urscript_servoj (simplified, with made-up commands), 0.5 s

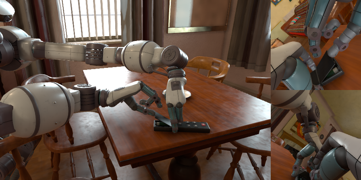R joints 128 51 -99 115 -10 -61 99, 918 -147 84, 78 5 -62, 62 5 78, 6, tips 21 39 153, 24 77 155, 9 54 93. L joints 128 2 -75 38 105 -69 -58, 994 -145 21, 9 -3 -100, -6 100 -3, 27, tips 20 -25 153, 23 -88 154, 8 -56 78. Torso joints 177. Camera 930 -784 403, -12 92 -37, 99 12 0
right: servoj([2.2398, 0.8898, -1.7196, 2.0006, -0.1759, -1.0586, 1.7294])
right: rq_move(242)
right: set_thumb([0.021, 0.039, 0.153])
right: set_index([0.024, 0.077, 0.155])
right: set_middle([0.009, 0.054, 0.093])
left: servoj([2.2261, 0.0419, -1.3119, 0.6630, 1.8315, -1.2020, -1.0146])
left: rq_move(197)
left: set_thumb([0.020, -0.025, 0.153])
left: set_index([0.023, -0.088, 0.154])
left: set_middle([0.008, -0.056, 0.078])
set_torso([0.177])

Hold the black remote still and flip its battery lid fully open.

right: servoj([2.2434, 0.8862, -1.7336, 2.0193, -0.1765, -1.1074, 1.7359])
right: rq_move(254)
right: set_thumb([0.022, 0.050, 0.151])
right: set_index([0.025, 0.068, 0.153])
right: set_middle([0.009, 0.054, 0.091])
left: servoj([2.2264, 0.0388, -1.3098, 0.6549, 1.8334, -1.2033, -1.0194])
left: rq_move(192)
left: set_thumb([0.020, -0.023, 0.153])
left: set_index([0.024, -0.090, 0.154])
left: set_middle([0.009, -0.056, 0.078])
